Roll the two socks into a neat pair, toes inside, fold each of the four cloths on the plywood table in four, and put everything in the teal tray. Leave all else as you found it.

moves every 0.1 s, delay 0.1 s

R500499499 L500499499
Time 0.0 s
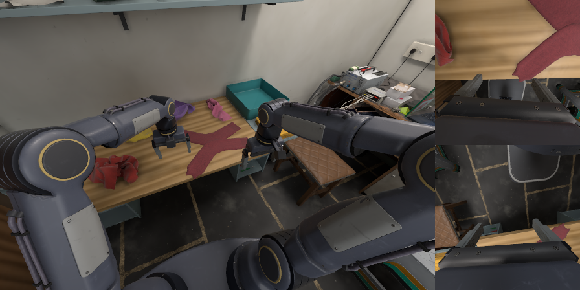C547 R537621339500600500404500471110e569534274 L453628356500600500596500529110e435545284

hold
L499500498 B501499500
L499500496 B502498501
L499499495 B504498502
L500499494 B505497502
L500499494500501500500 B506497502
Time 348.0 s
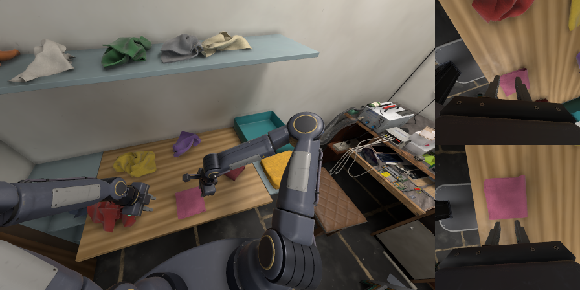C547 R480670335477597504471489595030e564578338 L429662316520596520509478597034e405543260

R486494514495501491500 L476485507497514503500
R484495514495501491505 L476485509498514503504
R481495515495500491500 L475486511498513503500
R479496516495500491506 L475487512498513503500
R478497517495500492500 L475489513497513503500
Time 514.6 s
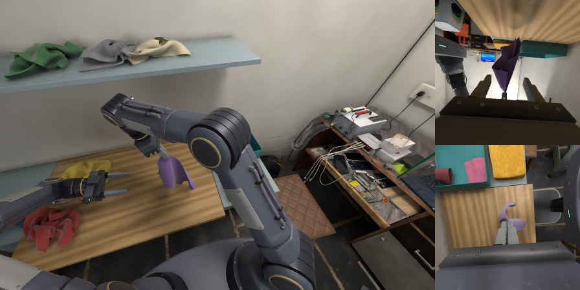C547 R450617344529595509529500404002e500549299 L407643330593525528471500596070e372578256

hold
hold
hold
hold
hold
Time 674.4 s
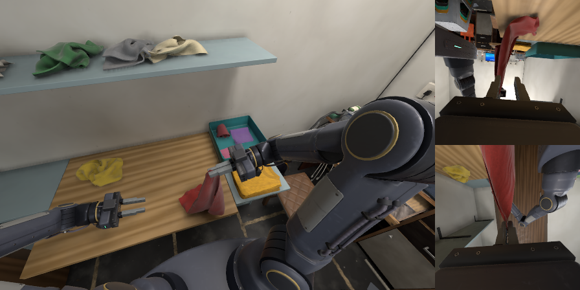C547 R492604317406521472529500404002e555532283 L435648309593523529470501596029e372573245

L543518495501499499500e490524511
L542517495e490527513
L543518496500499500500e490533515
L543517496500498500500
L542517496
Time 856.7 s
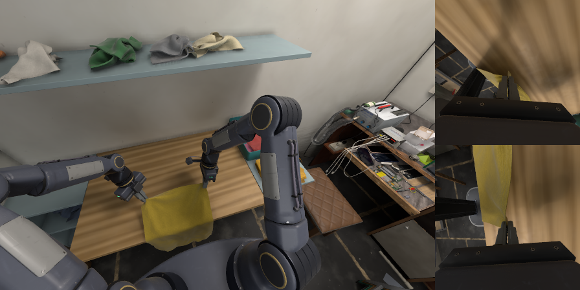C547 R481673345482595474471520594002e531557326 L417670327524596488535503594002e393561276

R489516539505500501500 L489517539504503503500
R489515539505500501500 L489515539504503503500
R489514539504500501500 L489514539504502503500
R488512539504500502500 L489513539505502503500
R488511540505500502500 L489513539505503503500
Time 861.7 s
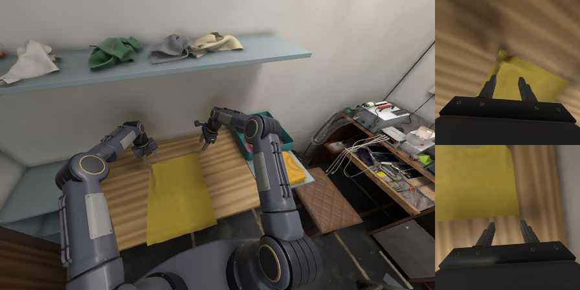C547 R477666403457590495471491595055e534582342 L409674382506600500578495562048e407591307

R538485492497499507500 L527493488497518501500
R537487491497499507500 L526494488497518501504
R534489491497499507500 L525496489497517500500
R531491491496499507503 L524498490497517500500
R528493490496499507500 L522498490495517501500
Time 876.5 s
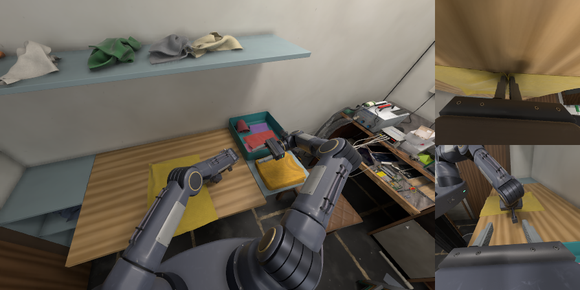C547 R546657376408528471470500596064e593595328 L475693359435573480530500405007e472614315

hold
L499501497500500499495
L498501497
L497501497
L496501497
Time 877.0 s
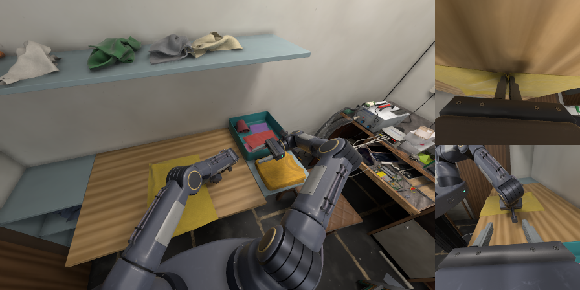C547 R546657376408528471470500596064e593595328 L475693358435573480530500405007e471613315

hold
L498501498
hold
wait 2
R496500498500500501500 L498491498500500498500
R492501498 L498481498501500496500
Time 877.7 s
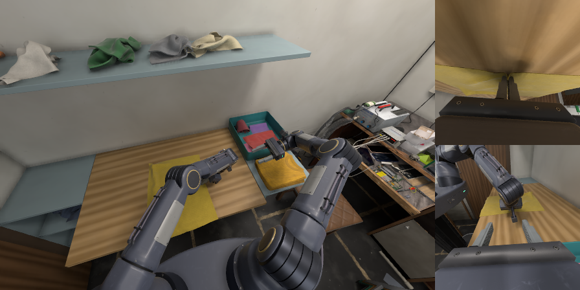C547 R545657376408528471470500596064e593595328 L474693358435573480530500405003e470612315

R489502498500500501500 L498475498501500495500
R487502497500500501500e500505502 L499476498501500495500
R485503496500500502500e500505501 L500477498501500495500
R483504496500500502503e499505502 L499479498502500495500
R478504495 L499480499502500494500
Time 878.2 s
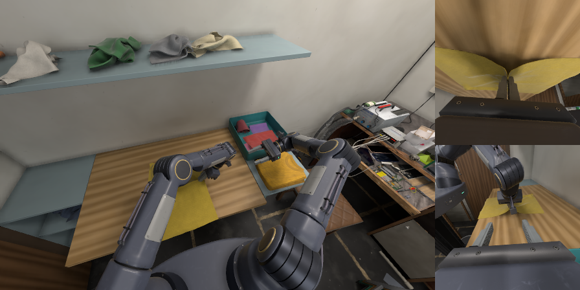C547 R539658375408525471470500596064e593597328 L474681358442579481530499405003e462596316

R474504494499500501500 L498481499502500494500
R472504494499500501500 L498482498501500495500
R470505493500500502504 L499482498502500494500
R470505493500500502500 L499483499502500494500
R471504493 L498483499502500494500
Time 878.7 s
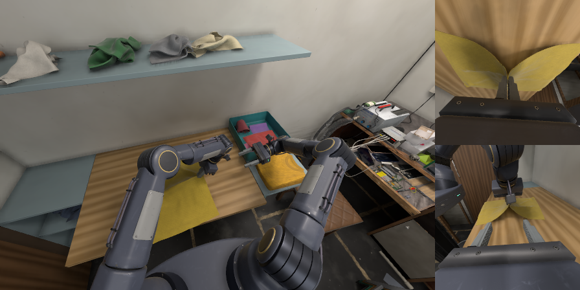C547 R527661372407522471470500595068e591597330 L474673357450585484530500405003e456587314

R471503494500500501500 L498483498501500495500
R472503493500500501500 L498483498501500495500
R472504492499500501500 L499484499502500495500
R471503492500500501500 L499484499502500495500
R471503492500500501500 L498484498502500495500
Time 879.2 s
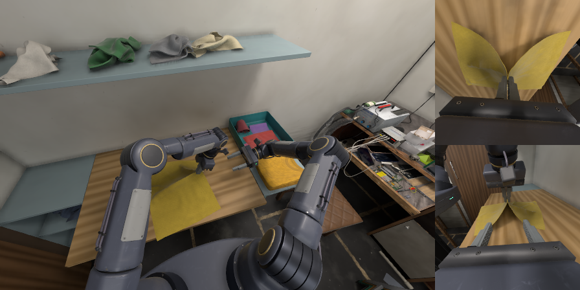C547 R512663369407520470470500595068e587598333 L473664357458590487530500404003e449579312

R472502492500500501500 L498484498501500495500
R471502491500500501500 L498484499501500495500e486492496
R472502492500501501500 L498486499501500495500
R482501494 L498491498501500497500
R494500497500500500500 L500496498
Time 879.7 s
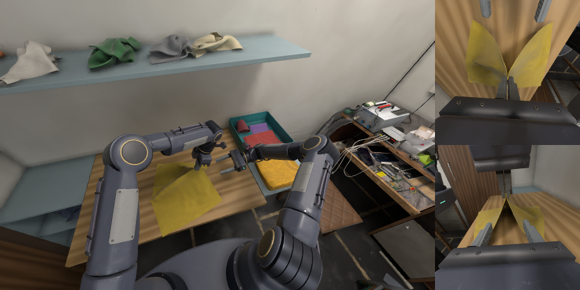C547 R496665365406518471470500596068e583600336 L473656357467594489530499404003e442573309

hold
hold
hold
hold
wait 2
R487492496500497500493
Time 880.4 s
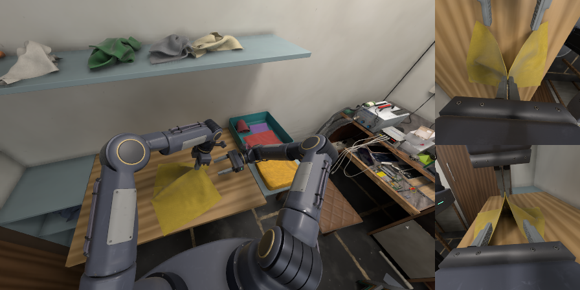C547 R496665365406518471470500595068e583600336 L473656357468594489529499404003e442573309

R474487492500493500484
R470486490500491500500
R475491491500492500482e483502509
R479495493500494500500
R483498493
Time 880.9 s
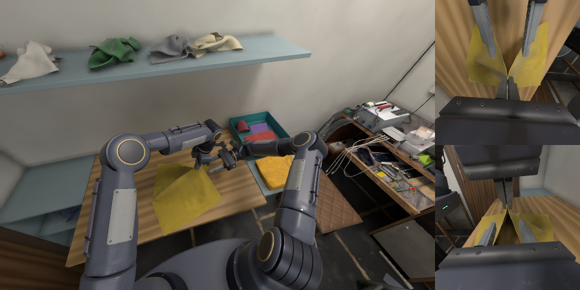C547 R484661361410517460459500591050e576598340 L473656357468594489530499404003e442573309

R484500492500498500500
R486501492500498500496
R489502493500497500500
R492503494
R496502496501499500500
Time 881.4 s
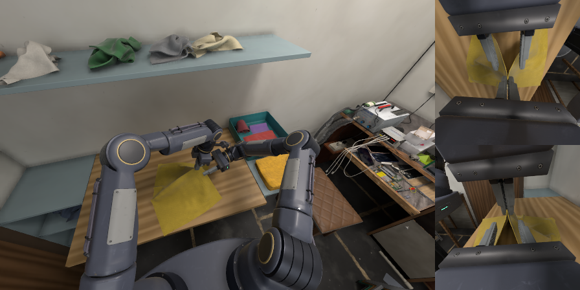C547 R477662358412517455455500589046e571600342 L473656357468594489529499404003e442573309

R498500497
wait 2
R499499499500500500460
R499500499500500500460
R499500499500500500460
R500499499
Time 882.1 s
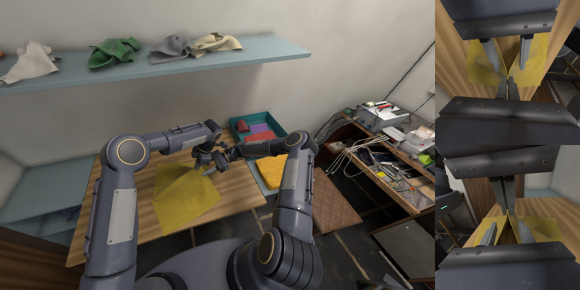C547 R477662357413517455454500589041e570600342 L473656357468594489529499404003e442573309

R500499499500500500460
hold
hold
hold
hold
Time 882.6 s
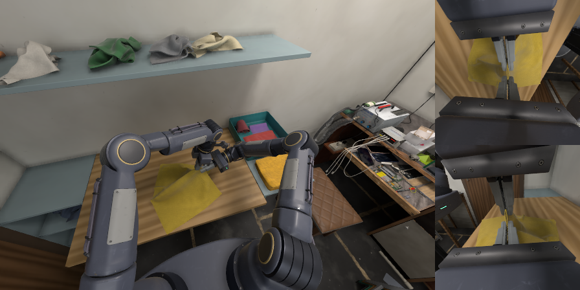C547 R477662358412517455454500589003e570600342 L473656357468594489529499404003e442573309

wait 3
R500499498500499500509
R499500499
R499500500
R499500500
R500501500500500500509
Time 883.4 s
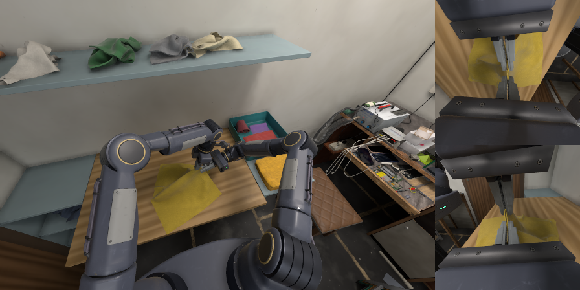C547 R476662358413517454454500589004e570601343 L473656357468594489530499404003e442573309

L499499499
hold
R500500499
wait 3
R504498500501503496500 L500492499501500496500
R508497501501505492500 L501485499502500493500
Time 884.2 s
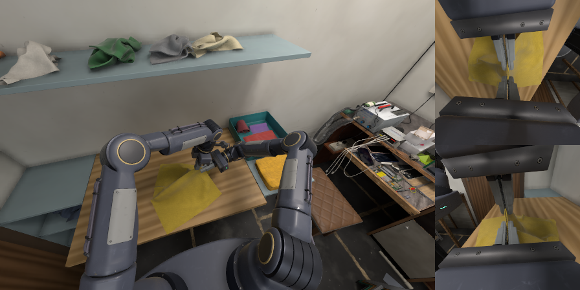C547 R477663358412517455454500589004e570600342 L473656357468594489529499404003e441572308

R511496502501506491500 L502482499503500492500
R512495503502506491500 L503482500503500492500
R515494504503506490500 L503482500503500491500
R516494504505504489500 L503482500503500491500
R517492504505503489500 L502482500503500490500
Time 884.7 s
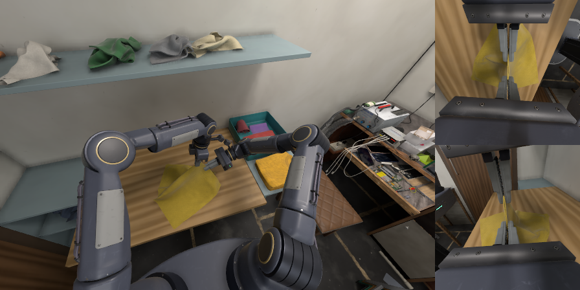C547 R482660360412531464463503593004e573589338 L474648358481598494529500404003e435567305

R517491505506503489500 L502482500503500490500
R518491505506504490500 L503482500503500490500
R518490505505503490500 L503482500503500491500
R513494503503502493500 L501488499502500494500
hold
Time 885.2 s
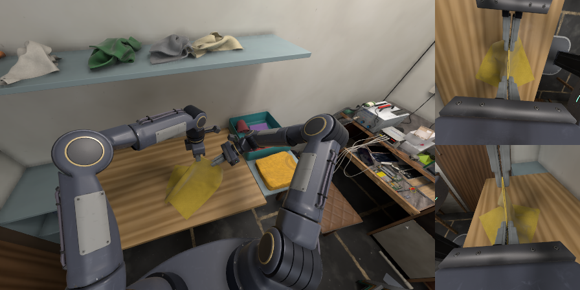C547 R491656363417549473470500595004e574574331 L476640358499600500529500404003e427563300

hold
hold
hold
hold
hold
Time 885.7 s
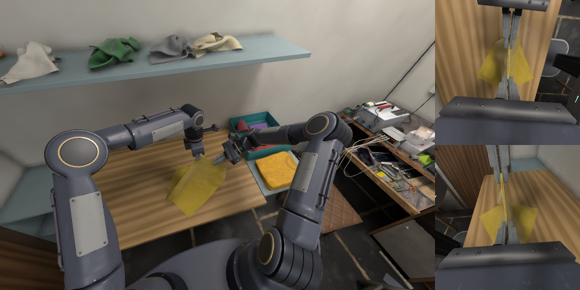C547 R492655364418551474470500595004e574573330 L476639358501600500529500404003e426562300

hold
hold
hold
hold
hold
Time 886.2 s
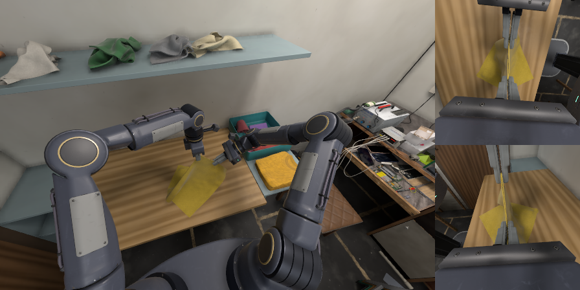C547 R492655364418551474470500595004e574573330 L476639358501600500529500404003e426562300

hold
hold
hold
R504491500502500495500 L496489498501500496500
R508482501503500489500 L494481497503500491500
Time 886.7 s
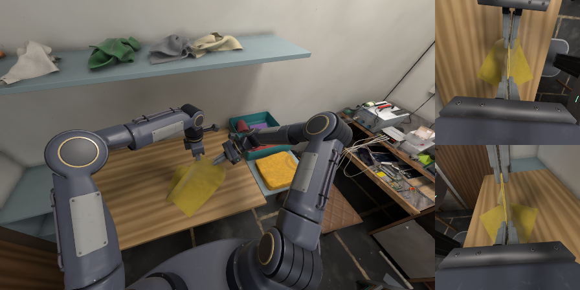C547 R492655364418552474470500595004e574571329 L476639358501600500529500404003e425562299

R510477501504500486500 L491476496504500488500
R509478501504500487500 L492477495503500488500
R510478502504500487500 L493477496503500488500e474498485
R509478501504500487500 L493478497503500489500
R508476501504500488500 L492479497503500490500
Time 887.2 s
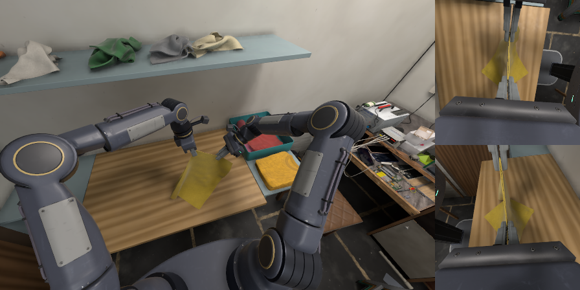C547 R497645365431569478470500596004e568558322 L473628357519598506529500404003e415559292

R507475501503500489500 L493479496503500490500
R507475501503500490500 L493480496503500491500
R508476502503500491500 L493481497503500491500
R507475501503499491500 L494481497503500491500
R506474501503499491500 L493481497502500491500
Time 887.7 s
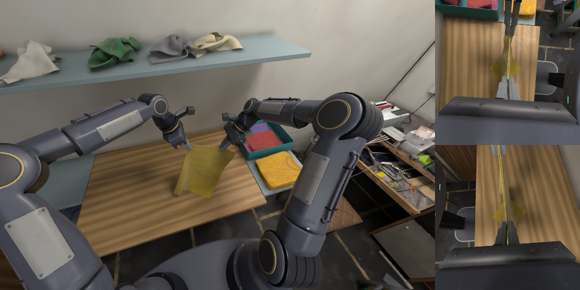C547 R501632366445582483471500596003e564548313 L470618356536593511529500404003e406557284

R504474500503500491500 L493482497502500491500
R503475500502500491500 L493483497503500492500
R501476499502500491500 L494484497502500493500
R501476499502500492500 L494484497502500493500
R500476499503500493500 L494484497502500494500
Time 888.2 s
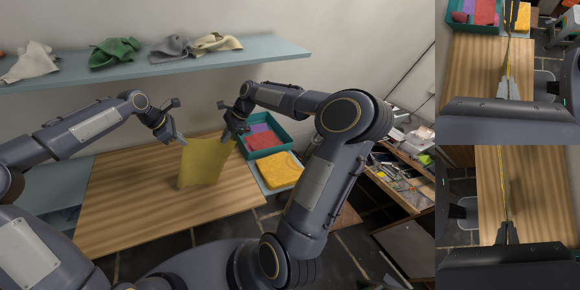C547 R503617367461591488470500595003e560542306 L467609355550585515529500404003e398557277

R500477499502500493500 L494485497502500494500
R501476499502500493500 L495485497502500494500
R501477499502500493500 L494486498502500494500
R500477499502500493497 L495486497502500494500
R499476499502500493500 L495487497501500494500
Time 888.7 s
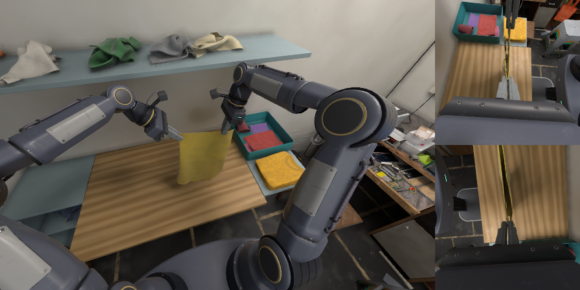C547 R504606367471595491470500595003e557540304 L464602354558579518530500404002e395557273

R499478498502500494500 L495488497501500494500
R500480499502500494509 L496489498502500495500
R501487499 L497493498501500496500
hold
L499499499500500500500
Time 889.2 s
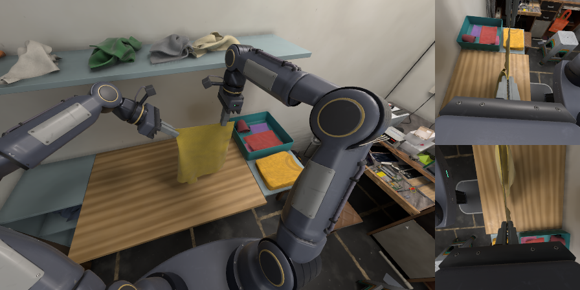C547 R503596367481598494470500595002e554539303 L462596354566573520530500404002e392558270

hold
L500499499
hold
hold
hold
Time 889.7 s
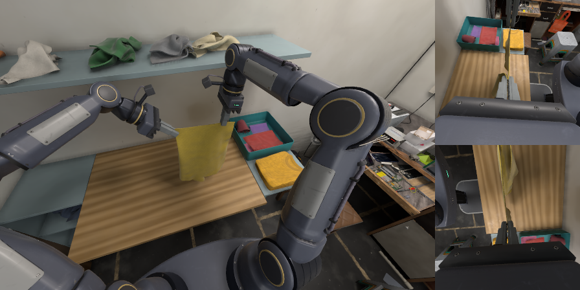C547 R503596367481598494470500595002e554539303 L462596354566573520530500404002e392558270

hold
hold
hold
hold
hold
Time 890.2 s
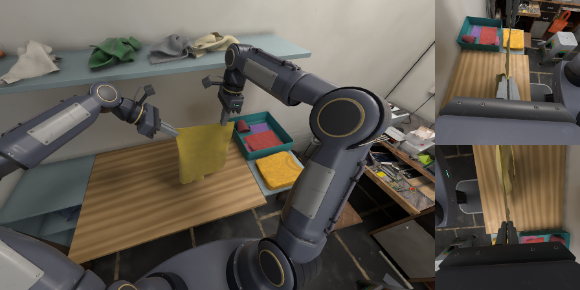C547 R503596367481598494470500595002e554539303 L462596354566573520530500404002e392558270

hold
hold
hold
hold
hold
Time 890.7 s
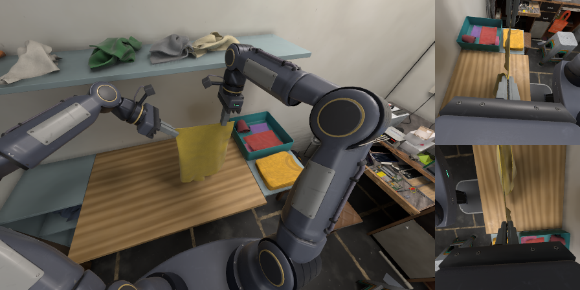C547 R503596367481598494470500595002e554539303 L462596354566573520530500404002e392558270

hold
hold
hold
hold
hold
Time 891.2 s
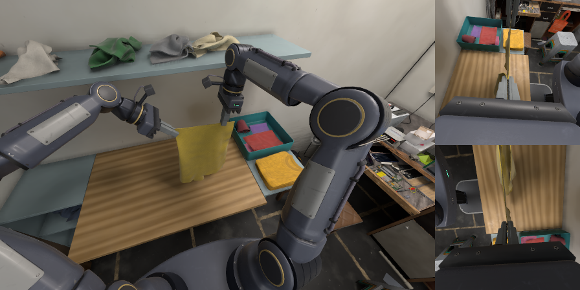C547 R503596367481598494470500595002e554539303 L462596354566573520530500404002e392558270

hold
hold
hold
hold
hold
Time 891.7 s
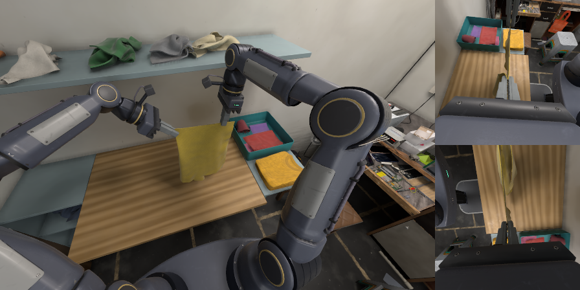C547 R503596367481598494470500595002e554539303 L462596354566573520530500404002e392558270

hold
hold
hold
hold
hold
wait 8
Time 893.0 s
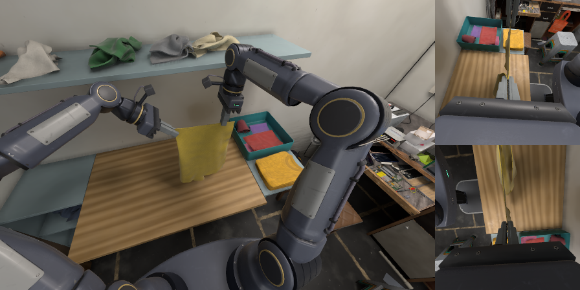C547 R503596367481598494470500595002e554539303 L462596354566573520530500404002e392558270

hold
hold
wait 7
R494511497497499505500e504504507 L494501497499500507500
R486522495494498511500 L488501495497500513500
R482528494492498514500 L485500495496500516500
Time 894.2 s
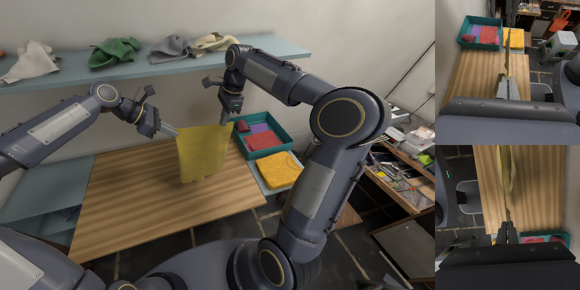C547 R502597367479598493470501595002e555540304 L461597353563575520530500404002e393557270

R479527493492499514500 L484501494496500516500
R477526492492499514500 L484501494496500516500
R476525491492498514500 L484500494496500516500
R476524491492498514500 L485500494496500516500
R474523491492498514500 L484500494496500516500
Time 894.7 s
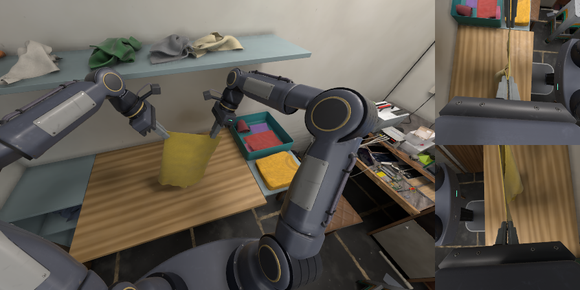C547 R491611363457588478466507594002e556544310 L453597351540591513529501404002e400552271

R473522491492497514500 L484501494497499516500
R471522490492496514500 L484500494497499516500
R469521490493496514500 L484500493496500516500e508499507
R467521489493496514500 L484501493496500516500
R466521489493495514500 L484501493496499515500
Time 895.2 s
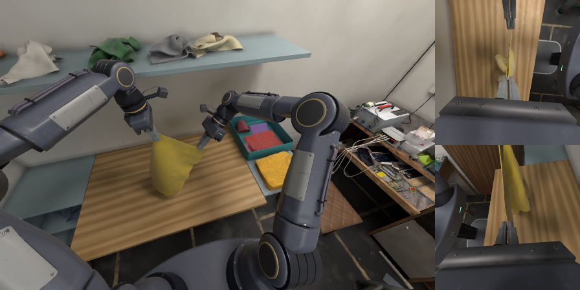C547 R476624359439570463458511590002e555553322 L444598348512599507530503405002e405549273

R466519488493495514500 L484500493496499515500
R466517488493495514500e492535527 L484500494496500516500
R466514489493495514500e491537526 L484500494497500516500
R466512489494495513500e487536523 L485500493497499515500
R465511489496495512500 L485500493496499515500
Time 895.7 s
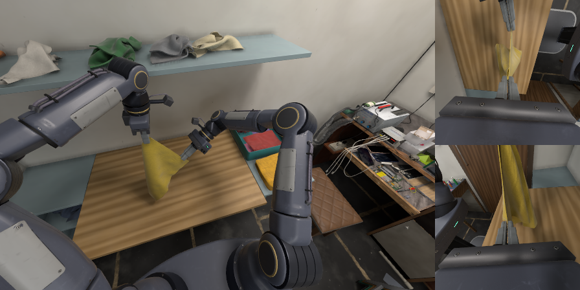C547 R458634353428547448447511584002e551570336 L435598345483599499529504405002e410548275

R465510488497495512500 L485500493496499515500
R465509489497496513500 L485500494497499514500
R466508489496496513500 L486500494497499514500e510497504
R465507488496495513500 L487500494496500515500e514496504
R465505488497495513500 L487499494496500515500e516495503
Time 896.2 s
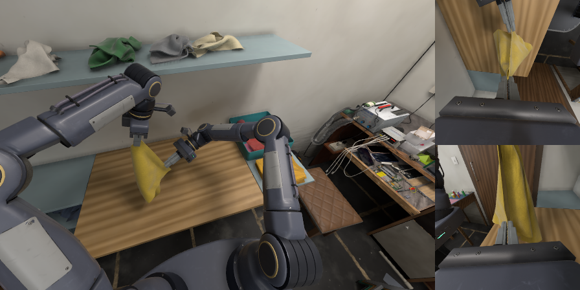C547 R440639347425526439438504578002e541587345 L427599342459591492530506405002e415547277

R468504489497496511500 L488499494497499513500e515496502
R480502493498498507500 L493498496498499508500e510497501
hold
L500499499
hold
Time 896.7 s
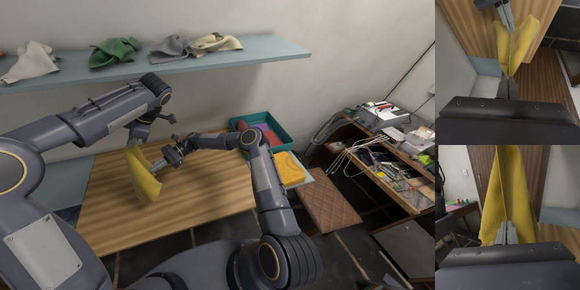C547 R427641343426511434433497574002e531600347 L423599340443581487530506405002e421545278

hold
hold
L501499499
L502500499
hold
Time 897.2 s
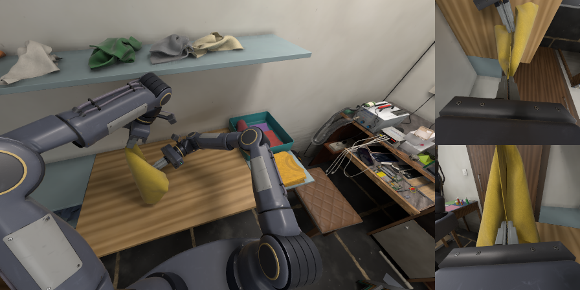C547 R427641343426511434433497574002e531600347 L423599340443581487530506405002e421545278

hold
hold
hold
hold
hold
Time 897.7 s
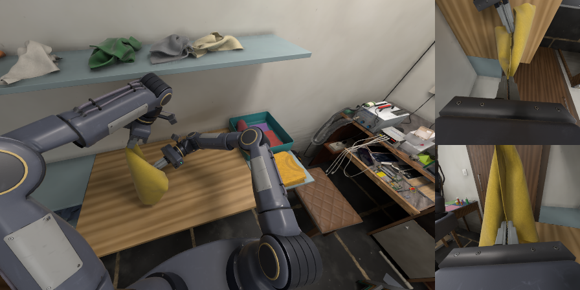C547 R427641343426511434433497574002e531600347 L423599340443581487530506405002e421545278

hold
hold
hold
hold
hold
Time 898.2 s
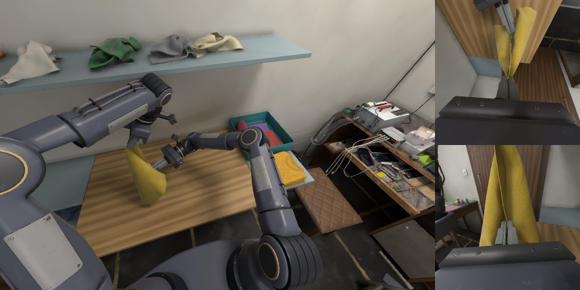C547 R427641343426511434433497574002e531600347 L423599340443581487530506405002e421545278

hold
hold
hold
hold
hold
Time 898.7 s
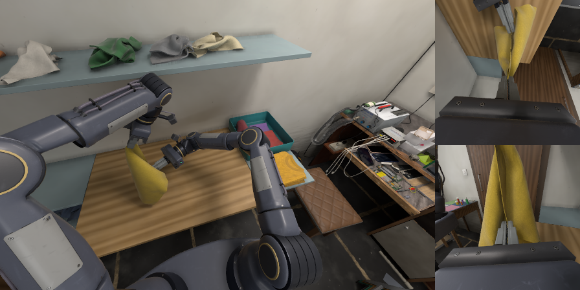C547 R427641343426511434433497574002e531600347 L423599340443581487530506405002e421545278

hold
hold
hold
hold
hold
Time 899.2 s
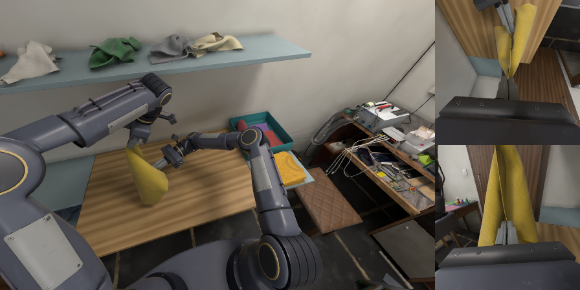C547 R427641343426511434433497574002e531600347 L423599340443581487530506405002e421545278

hold
hold
hold
hold
hold
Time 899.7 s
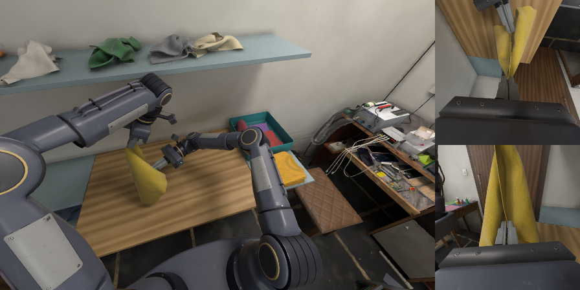C547 R427641343426511434433497574002e531600347 L423599340443581487530506405002e421545278

R501499500500500500510
R502499500500500500522
R502499500
R503499502500500500525
R508497508499504500500
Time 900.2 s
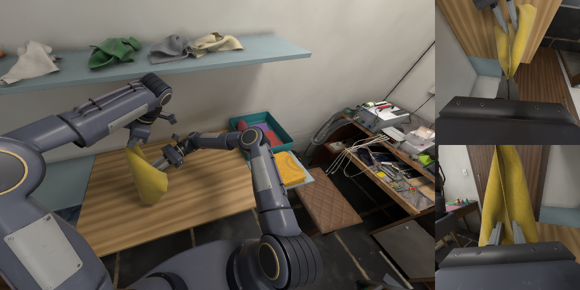C547 R428641344426511434433498574033e532600347 L423599340443581487530506405002e421545278

R514495513498508501508
R520491516498510501500
R524487516497511501508
R528478511498510501500
R529471504499509501508
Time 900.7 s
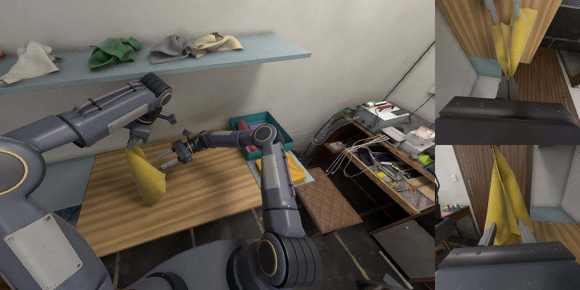C547 R436637351416507446445500584049e543597347 L423599340443581487530506405002e421545278

R526463499500509501500
R520460496499509502500
R510462494499509502500
R502465493500510501504e520480486
R494468491500509501500
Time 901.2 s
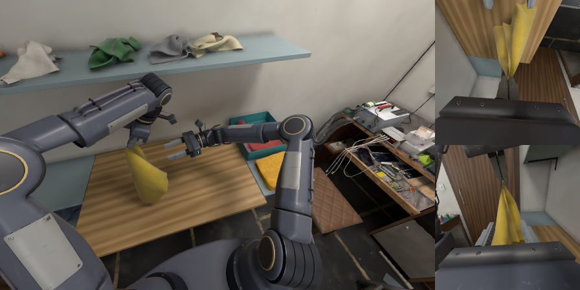C547 R446616351407505463463500593061e563580339 L423599341443581487530506405002e421545278

R491471491499508501500
R493481493500505501500
hold
R500499499500501500500
hold
